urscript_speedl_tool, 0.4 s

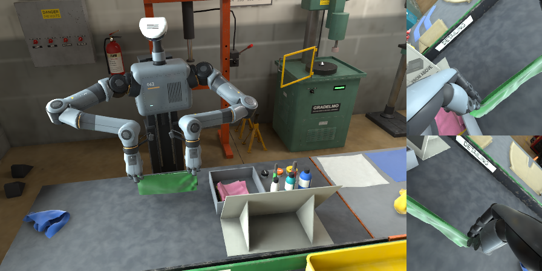R -311 809 1048, -5 92 39, 12 40 -91, 0, tips 16 35 124, 24 51 125, 6 51 124, -14 43 56. L -85 809 1081, -5 92 39, -12 -40 91, 0, tips 15 -40 124, 23 -47 124, 6 -51 124, -14 -43 56. Base. Camera 1782, -2 50 87, 100 4 0

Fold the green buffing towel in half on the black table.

speedl(in_tool([-0.001, 0.056, 0.040, 0.10, 0.00, 0.00]), a=5) # right
rq_move(255) # right
set_thumb([0.000, 0.000, 0.000]) # right
set_index([0.000, 0.000, 0.000]) # right
set_middle([0.000, 0.000, 0.000]) # right
set_ring([0.000, 0.000, 0.000]) # right
speedl(in_tool([0.000, -0.055, 0.037, -0.10, 0.00, 0.00]), a=5) # left
rq_move(255) # left
set_thumb([0.000, 0.000, 0.000]) # left
set_index([0.000, 0.000, 0.000]) # left
set_middle([0.000, 0.000, 0.000]) # left
set_ring([0.000, 0.000, 0.000]) # left
set_base([0.000, 0.000, 0.000])
